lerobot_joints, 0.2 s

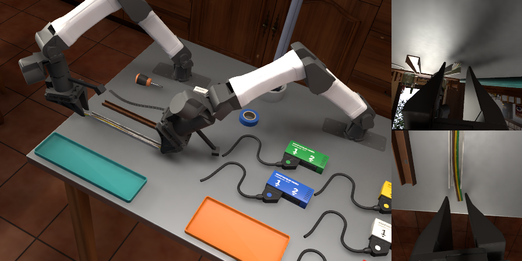R joints -37 37 82 68 86 45, 373 -487 13, -6 12 -99, 99 14 -4, 25. L joints 52 51 64 23 69 -24, 393 -201 14, 9 -71 -70, 99 11 1, 34. Camera 1193 133 976, -67 -21 -71, -38 92 9
{"right_j1.pos": -37.4, "right_j2.pos": 37.1, "right_j3.pos": 81.8, "right_j4.pos": 68.0, "right_j5.pos": 86.3, "right_j6.pos": 44.5, "right_grip.pos": 34, "left_j1.pos": 52.0, "left_j2.pos": 51.1, "left_j3.pos": 64.3, "left_j4.pos": 23.4, "left_j5.pos": 68.5, "left_j6.pos": -23.6, "left_grip.pos": 45}

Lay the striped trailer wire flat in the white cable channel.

{"right_j1.pos": -37.5, "right_j2.pos": 37.1, "right_j3.pos": 81.7, "right_j4.pos": 68.5, "right_j5.pos": 86.7, "right_j6.pos": 44.2, "right_grip.pos": 45, "left_j1.pos": 52.0, "left_j2.pos": 51.1, "left_j3.pos": 64.3, "left_j4.pos": 23.4, "left_j5.pos": 68.5, "left_j6.pos": -23.6, "left_grip.pos": 45}
